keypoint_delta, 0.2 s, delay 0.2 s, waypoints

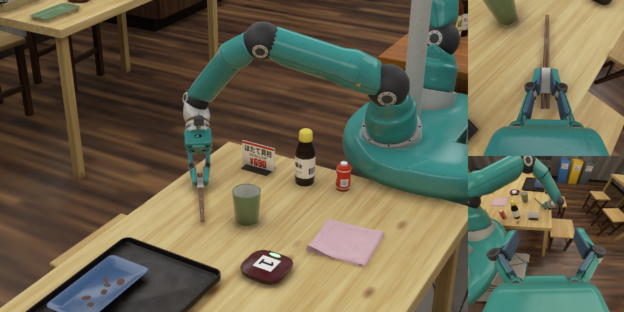R 201 654 2248, -52 31 -80, -85 -11 51, 96. L -106 993 1750, 5 59 -80, -100 0 -7, 16. Camera 1020, -1 47 88, 100 2 0

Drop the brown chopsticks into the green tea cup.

R501500500 L513434496493506506483496494
